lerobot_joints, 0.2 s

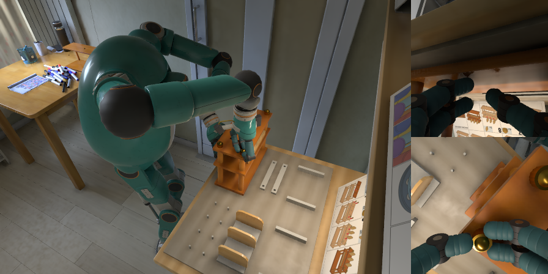R joints 124 88 -113 118 -70 75 118, 383 -304 189, 1 2 -100, -31 95 1, 10, tips 0 -14 129, 12 12 130, -12 14 131. L joints 74 20 -84 114 -164 62 160, 359 -185 43, 47 -64 -61, 80 59 0, 12, tips 0 15 145, 12 -14 146, -12 -14 147. Torso joints 483. Base. Camera 323 -867 753, -6 75 -66, 100 4 -5
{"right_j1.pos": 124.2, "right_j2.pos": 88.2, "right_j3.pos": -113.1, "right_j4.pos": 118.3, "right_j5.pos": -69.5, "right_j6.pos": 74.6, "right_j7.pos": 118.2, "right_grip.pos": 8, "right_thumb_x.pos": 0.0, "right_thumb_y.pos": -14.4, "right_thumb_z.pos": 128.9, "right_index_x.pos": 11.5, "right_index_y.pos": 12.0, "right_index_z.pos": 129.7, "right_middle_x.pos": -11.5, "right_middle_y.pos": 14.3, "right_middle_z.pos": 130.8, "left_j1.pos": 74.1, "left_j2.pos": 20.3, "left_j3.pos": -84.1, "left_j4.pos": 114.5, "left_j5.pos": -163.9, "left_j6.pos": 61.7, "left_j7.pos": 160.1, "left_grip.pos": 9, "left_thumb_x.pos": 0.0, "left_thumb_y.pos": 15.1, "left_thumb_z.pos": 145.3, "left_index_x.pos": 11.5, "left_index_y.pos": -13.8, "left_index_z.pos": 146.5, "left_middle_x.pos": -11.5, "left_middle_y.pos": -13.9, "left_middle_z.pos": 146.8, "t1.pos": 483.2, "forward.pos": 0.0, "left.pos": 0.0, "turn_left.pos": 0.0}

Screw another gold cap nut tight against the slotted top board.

{"right_j1.pos": 125.0, "right_j2.pos": 88.0, "right_j3.pos": -113.9, "right_j4.pos": 118.1, "right_j5.pos": -69.3, "right_j6.pos": 74.4, "right_j7.pos": 147.6, "right_grip.pos": 0, "right_thumb_x.pos": 0.0, "right_thumb_y.pos": -12.2, "right_thumb_z.pos": 127.5, "right_index_x.pos": 11.5, "right_index_y.pos": 12.2, "right_index_z.pos": 129.6, "right_middle_x.pos": -11.5, "right_middle_y.pos": 10.1, "right_middle_z.pos": 128.8, "left_j1.pos": 74.1, "left_j2.pos": 20.2, "left_j3.pos": -84.4, "left_j4.pos": 114.1, "left_j5.pos": -163.9, "left_j6.pos": 61.8, "left_j7.pos": 160.0, "left_grip.pos": 11, "left_thumb_x.pos": 0.0, "left_thumb_y.pos": 15.0, "left_thumb_z.pos": 145.1, "left_index_x.pos": 11.5, "left_index_y.pos": -15.9, "left_index_z.pos": 148.3, "left_middle_x.pos": -11.5, "left_middle_y.pos": -14.2, "left_middle_z.pos": 146.9, "t1.pos": 482.8, "forward.pos": -0.1, "left.pos": 0.1, "turn_left.pos": 0.0}
